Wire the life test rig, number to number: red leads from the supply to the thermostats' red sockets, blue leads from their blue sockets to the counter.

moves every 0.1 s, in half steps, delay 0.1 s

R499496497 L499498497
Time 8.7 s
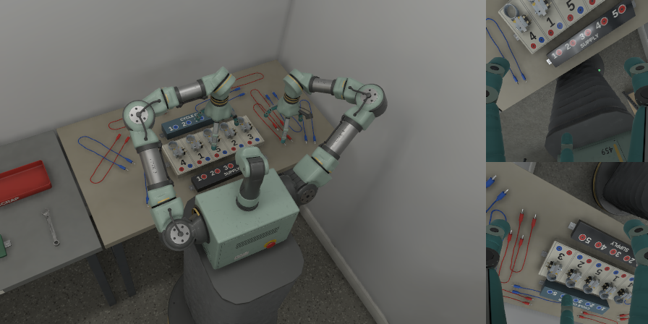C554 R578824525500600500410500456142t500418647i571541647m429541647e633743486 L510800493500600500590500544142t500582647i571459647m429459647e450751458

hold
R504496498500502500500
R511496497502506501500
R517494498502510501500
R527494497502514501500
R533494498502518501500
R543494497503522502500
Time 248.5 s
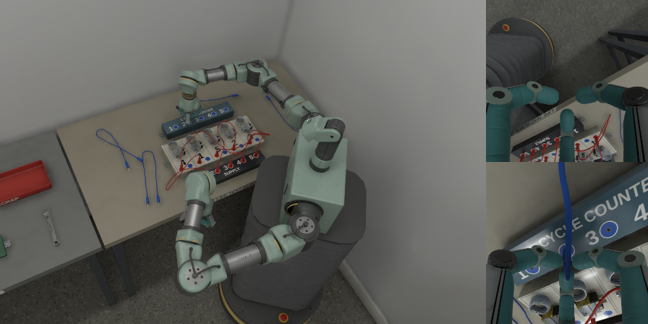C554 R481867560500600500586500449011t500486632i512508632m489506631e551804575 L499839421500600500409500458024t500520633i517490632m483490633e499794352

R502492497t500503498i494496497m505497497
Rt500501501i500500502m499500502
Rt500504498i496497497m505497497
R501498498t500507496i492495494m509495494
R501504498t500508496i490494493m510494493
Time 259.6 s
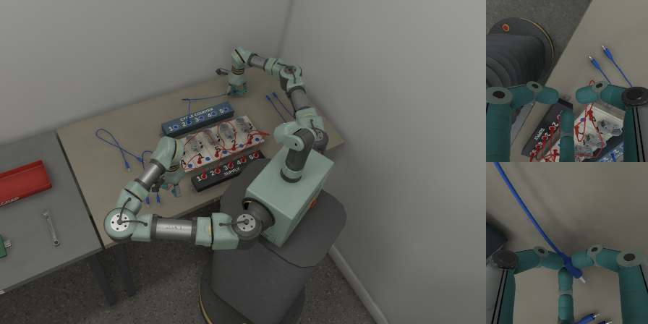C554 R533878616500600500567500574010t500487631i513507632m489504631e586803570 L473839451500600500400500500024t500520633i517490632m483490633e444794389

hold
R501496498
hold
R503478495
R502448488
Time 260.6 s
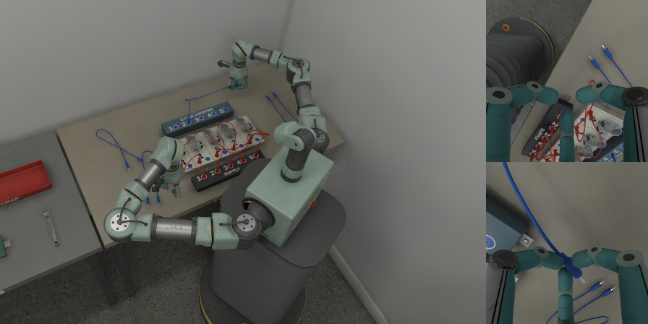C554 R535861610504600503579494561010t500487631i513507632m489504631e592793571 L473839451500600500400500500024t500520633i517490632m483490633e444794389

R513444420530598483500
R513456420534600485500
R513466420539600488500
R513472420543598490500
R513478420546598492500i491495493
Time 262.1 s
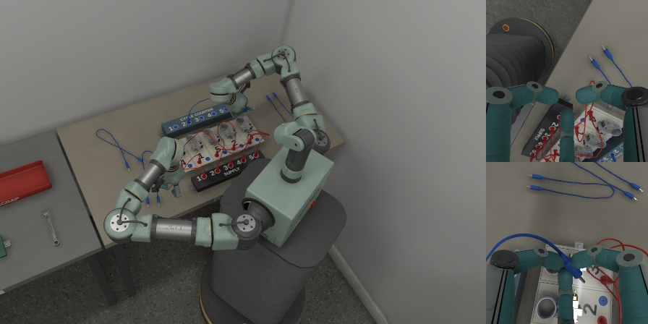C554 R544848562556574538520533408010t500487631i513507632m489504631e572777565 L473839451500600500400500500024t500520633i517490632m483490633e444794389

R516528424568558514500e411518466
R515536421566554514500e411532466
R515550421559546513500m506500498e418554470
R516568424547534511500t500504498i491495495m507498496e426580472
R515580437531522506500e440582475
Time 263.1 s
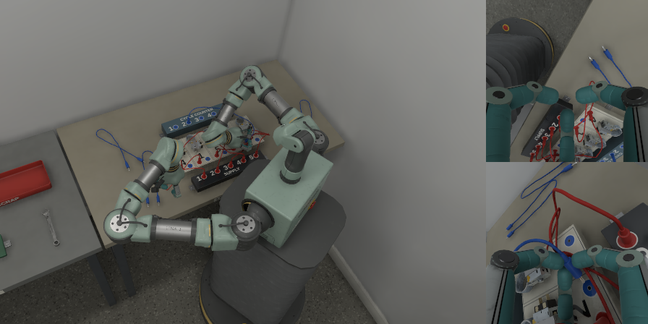C554 R549868538569555547473580446009t500488631i513507632m489503631e546795555 L473839451500600501400500500024t500520633i517490632m483490633e444794389

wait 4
R502498501
hold
hold
hold
R498510499503502502500
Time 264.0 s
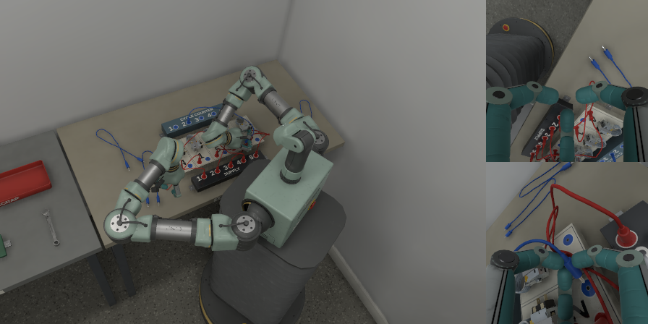C554 R549869538569556546472579446009t500488631i513507632m489503631e546795555 L473839451500600501400500500024t500520633i517490632m483490633e444794389

R496520500505504503500
R494524499
R492518498
R489508496497496498500
R484500496490492497500
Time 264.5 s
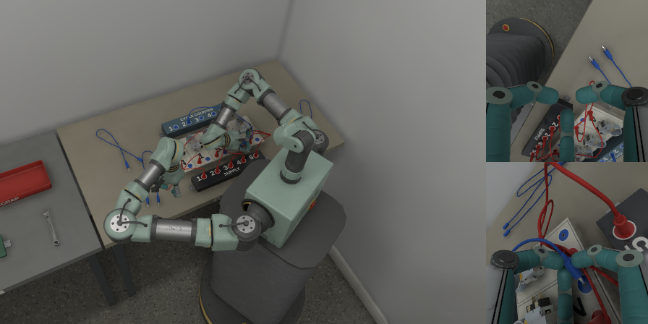C554 R548872538569555546471580448009t500488631i513507632m490503630e545798554 L473839451500600501400500500024t500520633i517490632m483490633e444794389

R481496494480490498500
R476496493472488500500
R472498493466490508500
R472502493462492515500
R481504494469494519500
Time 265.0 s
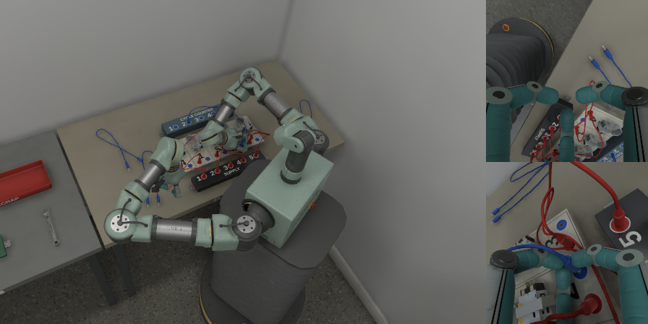C554 R543872537566563541474571434009t500487631i513506633m490501630e545797554 L473839451500600501400500500024t500520633i517490632m483490633e444794389

R492506493475496523500
R500504496480498528500
R505502499480500535500
R506502501478500538500
R507502504476500542500
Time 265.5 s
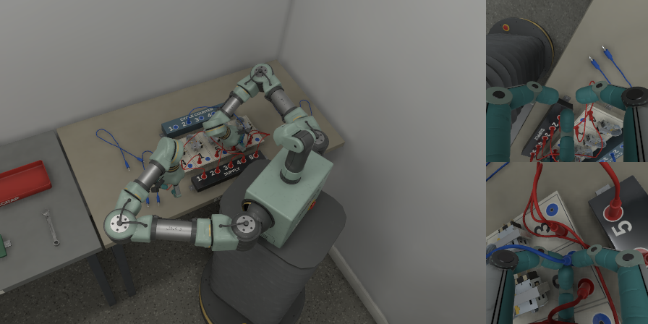C554 R541873536552580530465552422007t500487631i513507633m493502628e556797561 L473839451500600501400500500024t500520633i517490632m483490633e444794389

R504502505476500542500
R501502505477500544500
R501502503477500544500
R502502501477500544500
R504502500476500542500
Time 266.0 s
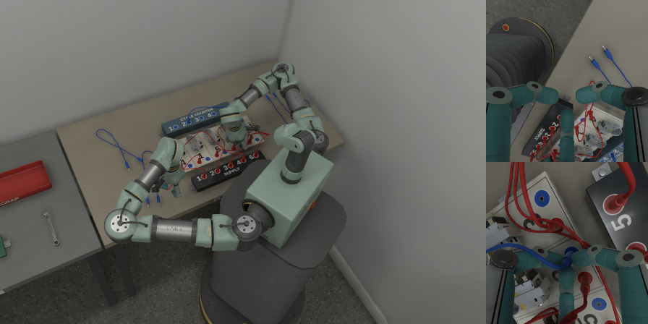C554 R540873536525596515453526416007t500487631i513507633m494503628e577800569 L473839451500600501400500500024t500520633i517490632m483490633e444794389

R507500499477500540500
R510500499481500533500
R511500497488500525500
R510500499493500517500 L501498498
R508500498
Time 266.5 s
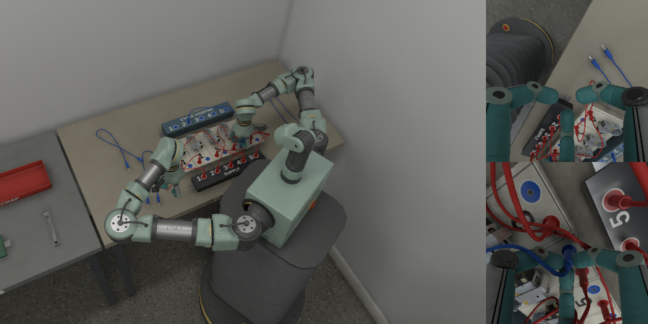C554 R541873536502600501450502414007t500488631i512508633m494503628e598804571 L473839451500600500400500500024t500520633i517490632m483490633e444794389

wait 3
Rm502499500
R506498497t500501500i496496497m498502502
Rt500497501i501499499m494504503
R505496499t500496502i503500500m493505504
R504484498t500496502m493504503
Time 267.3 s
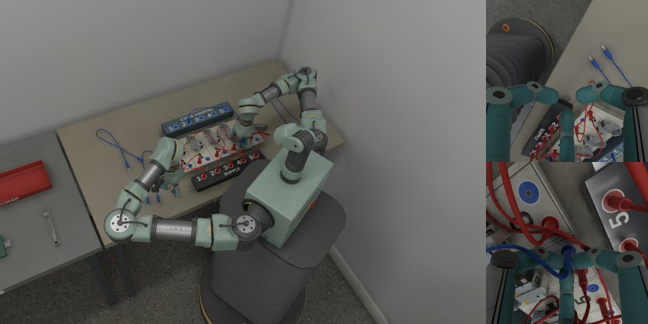C554 R541873535499600500450500414008t500487631i511509633m491505630e601805571 L473839451500600500400500500024t500520633i517490632m483490633e444794389

R504472498t500497501i503500500m497502502
R502474497t500497501
R501484498
Ri499500500
Rt500505500i497498500m504498500
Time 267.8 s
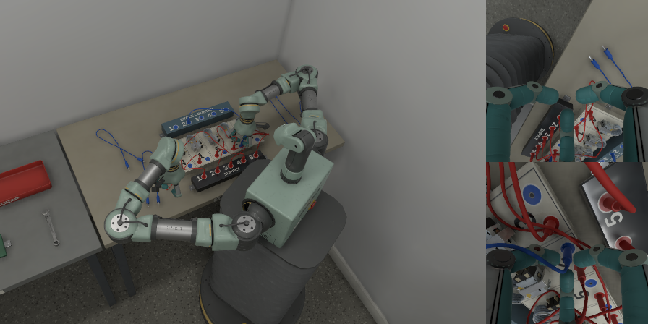C554 R542870535499600500450500414018t500482633i515508632m486508633e602803571 L473839451500600500400500500024t500520633i517490632m483490633e444794389

R501496498t500506499i496498500
Rt500506499i496498500
Rt500503498i496498498m504498497
Rt500508495i489494493m511494492
Rt500502499i497498498m504498498
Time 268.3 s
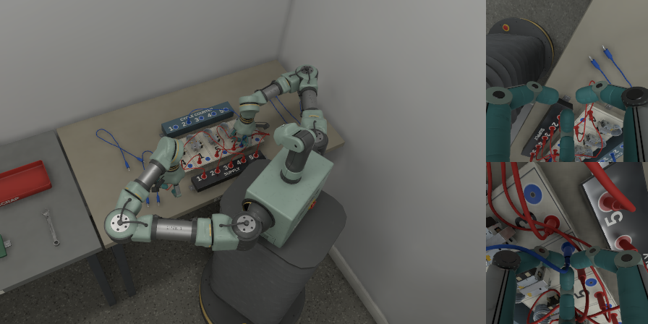C554 R542870535499600500450500414008t500488632i511506632m489506632e602803571 L473839451500600500400500500024t500520633i517490632m483490633e444794389

R501498498t500505497i492495495m508496495
R501504498t500498502i502501502m497502503
R501510498t500498502i502501502m496502503
R501516498t500498503i502501503m495503504
R501520498t500498502i502501502
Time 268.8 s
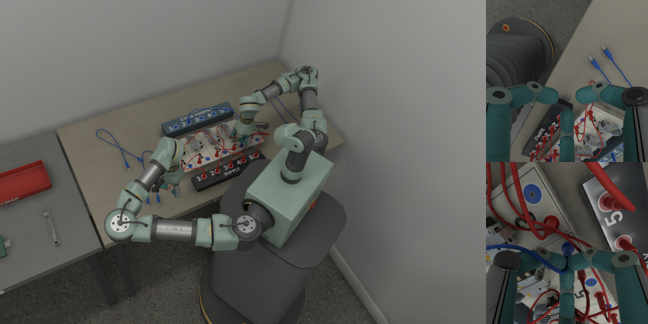C554 R542870535499600500450500414004t500489632i509505632m492505631e602803571 L473839451500600500400500500024t500520633i517490632m483490633e444794389

R501522498t500499501m499500501
R503526499i504501504m501499499
R503524499i505502507m502499499
Rt500501499i505502506m503499498
Rt500505497i500499503m507497496
